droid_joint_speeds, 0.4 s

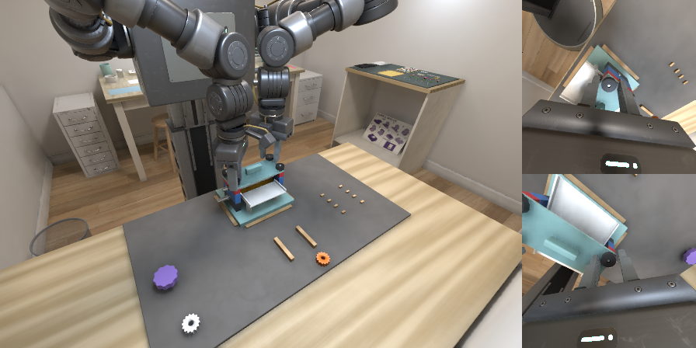R joints 112 3 -122 112 -54 9 -34, 440 -52 124, 0 0 -100, 77 -63 0, 33. L joints 106 9 -112 127 -65 1 146, 381 86 125, 0 0 -100, 86 52 0, 33. Torso joints 770. Base. Camera 880 -238 497, -69 41 -59, 50 87 1

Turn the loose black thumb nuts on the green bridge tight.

[-0.09, 0.04, 0.14, -0.02, -0.18, -0.03, 1.49, 1.00, 0.02, -0.01, -0.03, 0.00, 0.04, 0.01, -1.51, 1.00, 0.000, 0.000, 0.000, 0.000]
